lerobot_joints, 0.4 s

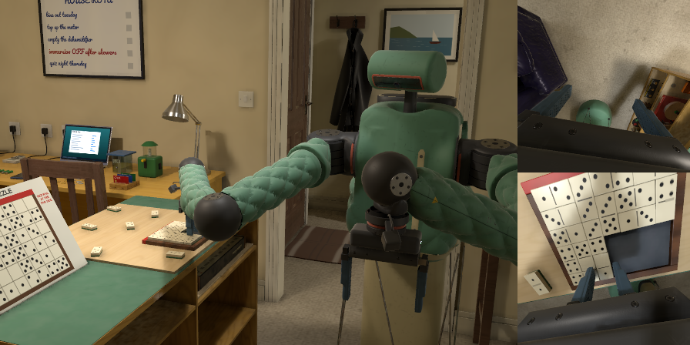R joints 82 11 98 137 100 92 -61, 189 -675 50, 0 0 -100, -100 -3 0, 33. L joints 78 21 -58 84 74 -116 56, 873 54 242, 0 0 -100, 0 -100 0, 110. Torso joints 561. Base. Camera 1747 164 652, -91 -35 -22, -36 93 1
{"right_j1.pos": 82.0, "right_j2.pos": 11.3, "right_j3.pos": 98.3, "right_j4.pos": 137.2, "right_j5.pos": 100.5, "right_j6.pos": 91.7, "right_j7.pos": -60.5, "right_grip.pos": 30, "left_j1.pos": 78.1, "left_j2.pos": 21.4, "left_j3.pos": -57.6, "left_j4.pos": 84.1, "left_j5.pos": 74.1, "left_j6.pos": -115.8, "left_j7.pos": 55.8, "left_grip.pos": 100, "t1.pos": 561.2, "forward.pos": 0.0, "left.pos": 0.0, "turn_left.pos": 0.0}

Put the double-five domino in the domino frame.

{"right_j1.pos": 82.3, "right_j2.pos": 17.9, "right_j3.pos": 96.0, "right_j4.pos": 131.7, "right_j5.pos": 98.3, "right_j6.pos": 92.4, "right_j7.pos": -60.1, "right_grip.pos": 35, "left_j1.pos": 78.1, "left_j2.pos": 21.3, "left_j3.pos": -57.6, "left_j4.pos": 84.1, "left_j5.pos": 74.1, "left_j6.pos": -115.8, "left_j7.pos": 55.8, "left_grip.pos": 100, "t1.pos": 561.2, "forward.pos": 0.0, "left.pos": 0.1, "turn_left.pos": 0.0}
